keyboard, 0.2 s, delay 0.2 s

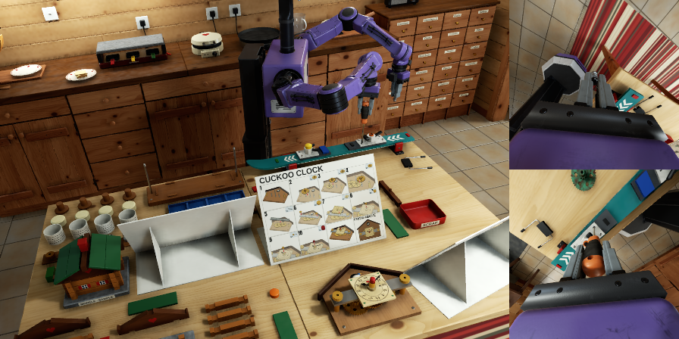R 411 850 1620, -2 100 -3, -94 -1 33, 33. L 618 910 1888, 0 100 0, 57 0 -82, 12. Base. Camera 1078, -4 57 82, 100 6 0

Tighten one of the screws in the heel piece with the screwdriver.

R> r1 q8 x32 L> x12
